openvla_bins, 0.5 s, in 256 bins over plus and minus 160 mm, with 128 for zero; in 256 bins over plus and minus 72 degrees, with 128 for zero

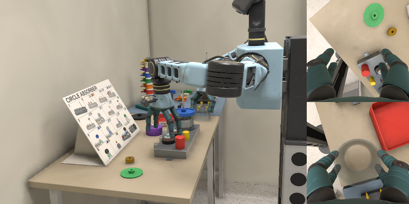R 261 36 1709, -16 98 -9, -84 -9 54, 83, tips 19 -49 131, 19 50 132, -19 49 132, -19 -50 132. L 35 97 1123, 6 97 24, -67 -14 73, 105, tips 19 60 131, 19 -61 131, -19 -60 131, -19 60 131. Base. Camera 506, -5 -97 -23

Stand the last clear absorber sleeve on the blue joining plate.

127 113 124 128 128 128 157 128 128 128 128 128 128 128 128 128 128 128 128 128 128 128 128 128 128 238 128 128 128 128 128 128 128 128 128 128 128 128 128 128 128
